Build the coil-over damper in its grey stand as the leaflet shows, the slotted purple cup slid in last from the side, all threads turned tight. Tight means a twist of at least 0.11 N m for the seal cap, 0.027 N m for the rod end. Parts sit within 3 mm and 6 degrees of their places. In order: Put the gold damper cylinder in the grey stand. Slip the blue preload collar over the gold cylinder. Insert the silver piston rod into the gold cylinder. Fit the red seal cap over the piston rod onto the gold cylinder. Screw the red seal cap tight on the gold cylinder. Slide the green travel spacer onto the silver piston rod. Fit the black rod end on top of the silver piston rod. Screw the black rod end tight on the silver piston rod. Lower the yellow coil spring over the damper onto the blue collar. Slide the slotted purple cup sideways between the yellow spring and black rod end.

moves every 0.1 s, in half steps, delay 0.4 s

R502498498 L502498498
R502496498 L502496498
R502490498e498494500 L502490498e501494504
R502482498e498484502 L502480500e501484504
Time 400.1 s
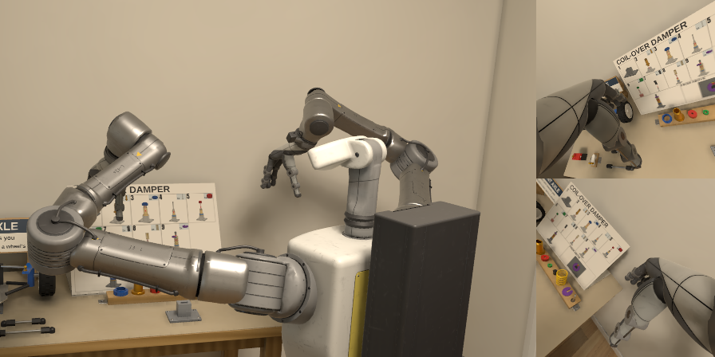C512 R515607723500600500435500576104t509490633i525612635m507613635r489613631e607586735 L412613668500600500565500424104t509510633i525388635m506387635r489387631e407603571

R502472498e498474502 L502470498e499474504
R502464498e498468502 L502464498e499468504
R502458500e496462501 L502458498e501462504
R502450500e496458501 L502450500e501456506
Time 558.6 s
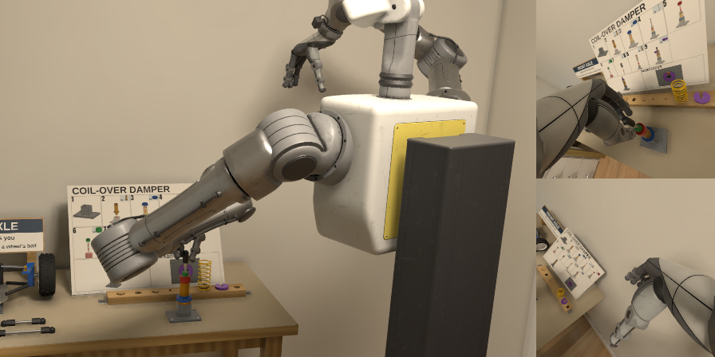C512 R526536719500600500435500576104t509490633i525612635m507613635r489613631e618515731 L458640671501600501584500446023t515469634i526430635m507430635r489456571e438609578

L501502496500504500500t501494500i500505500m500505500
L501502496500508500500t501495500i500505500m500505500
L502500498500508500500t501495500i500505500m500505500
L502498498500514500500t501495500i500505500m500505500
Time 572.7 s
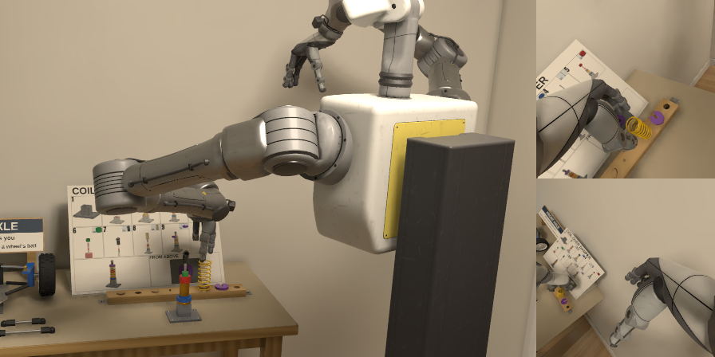C512 R526536719500600500435500576104t509490633i525612635m507613635r489613631e618515731 L468650707500600500496500400051t513483634i525416635m507415635r489456571e432588601

Le562582495
Le550560499
hold
L500498498
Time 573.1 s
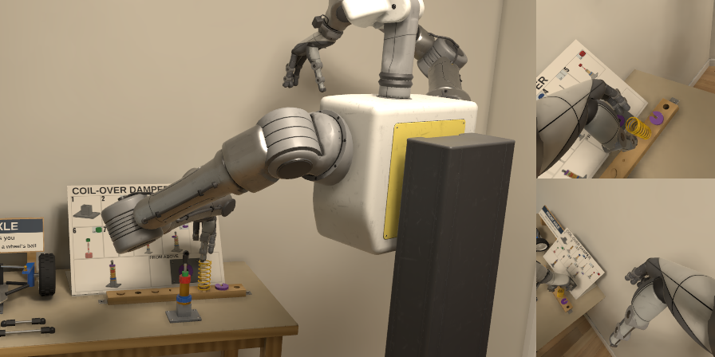C512 R526536719500600500435500576104t509490633i525612635m507613635r489613631e618515731 L468650707500600500496500400051t513483634i525416635m507415635r489456571e438601598

hold
hold
L500512500t500499500i500501500m500501500
L500526502t501496500i500504500m500504500
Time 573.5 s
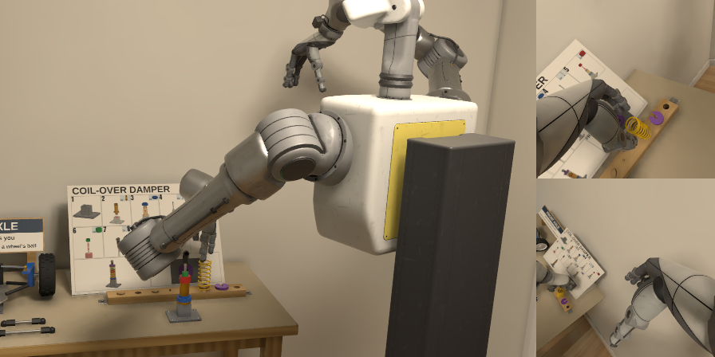C512 R526536719500600500435500576104t509490633i525612635m507613635r489613631e618515731 L468650707500600500496500400051t513483634i525416635m507415635r489456571e447613597

L500532502t501491499m500504499r500500499
L500528500t500499500i500501500m500501500r500501500
L500516498t500498500i500501500m500501500r500501500
Lt500489498i500507499m500506499r500500498
Lt500501500i500501500m500501500r500499500
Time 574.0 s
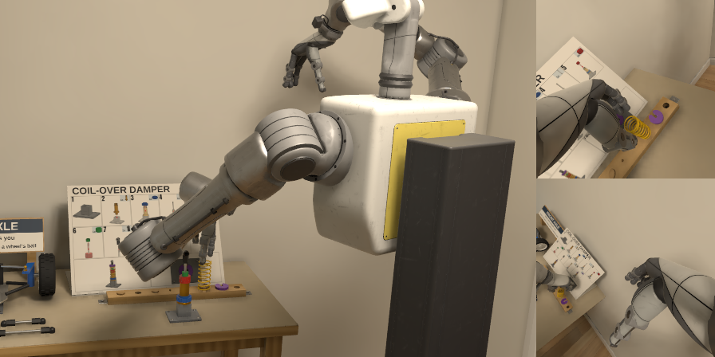C512 R526536719500600500435500576104t509490633i525612635m507613635r489613631e618515731 L468654708500600500496500400046t513481634i525418635m507418635r489456571e449614597

hold
Lm500497501r500500501
hold
hold
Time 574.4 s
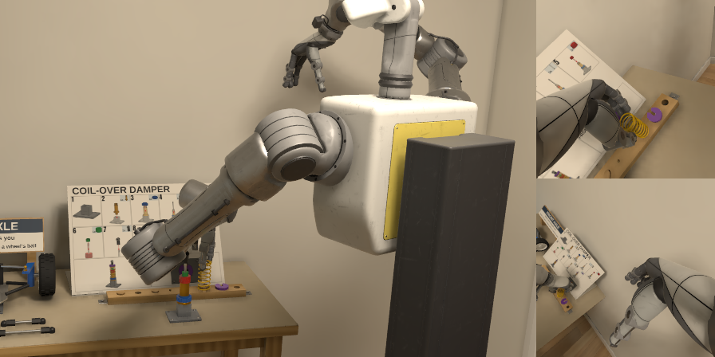C512 R526536719500600500435500576104t509490633i525612635m507613635r489613631e618515731 L468657708500600500496500400034t515472633i525423635m507422634r489457570e450615596

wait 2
Lt501497500i500503500m500503500
L499500496t501495500i500505500m500505500
hold
Lt501496500i500504500m500505500
Li500504500m500505500
